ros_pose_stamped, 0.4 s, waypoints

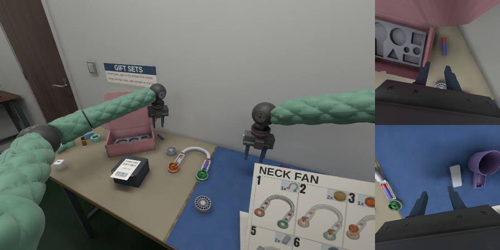R 755 -16 109, 0 1 -100, 9 -100 0, 50. L 842 514 121, 7 13 -99, 64 -76 -5, 36. Base. Camera 148 39 551, 82 34 -46, 38 -92 0
right_pose: {position: {x: 0.7551, y: -0.0164, z: 0.1091}, orientation: {x: -0.999, y: -0.045, z: -0.001, w: 0.002}}
right_gripper: {position: 0.0498}
left_pose: {position: {x: 0.8415, y: 0.5143, z: 0.1210}, orientation: {x: -0.938, y: -0.340, z: -0.056, w: 0.047}}
left_gripper: {position: 0.0363}
base: {forward: 0.0000, left: 0.0000, turn_left: 0.000}

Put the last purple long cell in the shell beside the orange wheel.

right_pose: {position: {x: 0.7612, y: -0.0838, z: 0.0803}, orientation: {x: -0.998, y: -0.058, z: -0.002, w: -0.001}}
left_pose: {position: {x: 0.8702, y: 0.5050, z: 0.0542}, orientation: {x: -0.863, y: -0.495, z: -0.090, w: 0.051}}
base: {forward: 0.0000, left: -0.0001, turn_left: -0.001}
